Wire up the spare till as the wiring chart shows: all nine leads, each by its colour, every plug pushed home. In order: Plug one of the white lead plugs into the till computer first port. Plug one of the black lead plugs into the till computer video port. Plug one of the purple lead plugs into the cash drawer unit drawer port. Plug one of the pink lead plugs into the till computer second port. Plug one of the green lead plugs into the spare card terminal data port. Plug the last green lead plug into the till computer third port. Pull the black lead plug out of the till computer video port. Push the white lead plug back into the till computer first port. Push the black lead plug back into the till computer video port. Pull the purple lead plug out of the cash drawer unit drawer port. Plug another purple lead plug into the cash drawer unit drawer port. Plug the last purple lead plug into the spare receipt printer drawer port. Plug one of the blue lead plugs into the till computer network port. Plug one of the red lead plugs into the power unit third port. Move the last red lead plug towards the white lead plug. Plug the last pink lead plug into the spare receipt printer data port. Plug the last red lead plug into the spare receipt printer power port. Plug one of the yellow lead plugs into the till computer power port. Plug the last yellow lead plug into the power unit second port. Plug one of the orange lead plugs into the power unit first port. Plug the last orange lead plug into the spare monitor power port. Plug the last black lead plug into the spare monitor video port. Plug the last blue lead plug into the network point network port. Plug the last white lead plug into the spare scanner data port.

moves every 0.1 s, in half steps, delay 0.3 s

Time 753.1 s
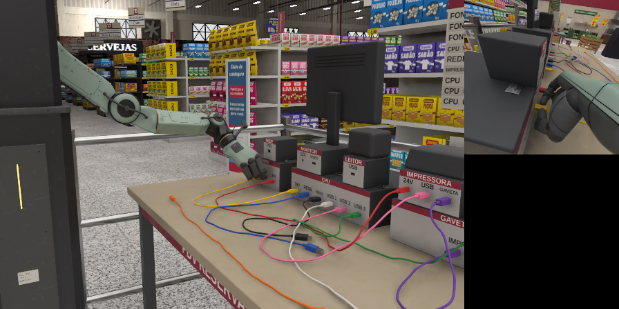C510 R522590620546588511534494406002t521541628i525570631m508554575r486552567e409525600

R468470487500486500500m500500507r500500508
R467474486501484501500m500500507r500499506
R464474486500480500500m500499506r500498505
R455474487500476500500
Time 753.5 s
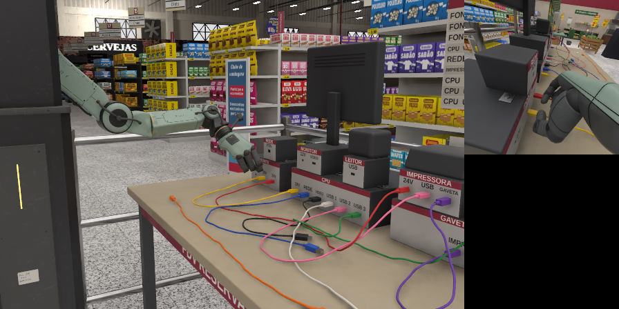C510 R518582618545588512536495407009t521537628i524576630m508553581r487550572e402533596

R448474488500472500500
R440474489500468500500r500500501
R434476489501464501500
R432478489501464501500m500500501
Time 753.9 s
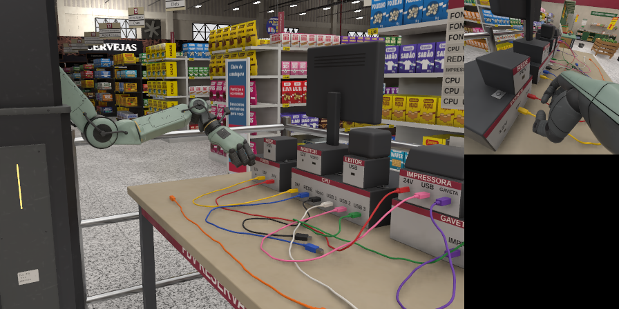C510 R509576615542588520550495414009t522537629i524576630m508552589r487548579e391544588

R430480491500464500500
R429484492500462500500
R430486493501462501500
R430490496501462501500
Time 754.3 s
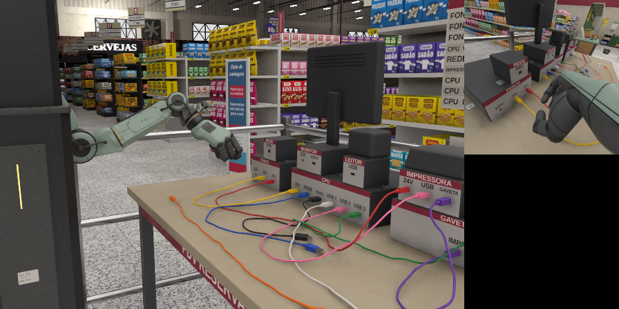C510 R494570613535589530571496429009t522537629i524576630m508552589r487548580e377553579

R430492496501464501500
R429492498501464501500
R429494498501462501500
R431496499500462503500
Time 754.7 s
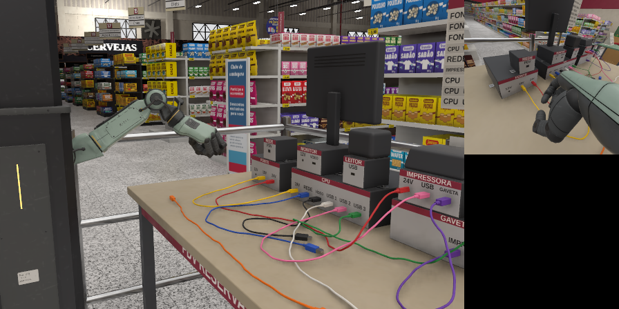C510 R478567612526588539588495453009t522537629i524576630m508552590r487548580e364558571

R434496502502464504500
R458498502501478501500
R486500501501492501500
hold
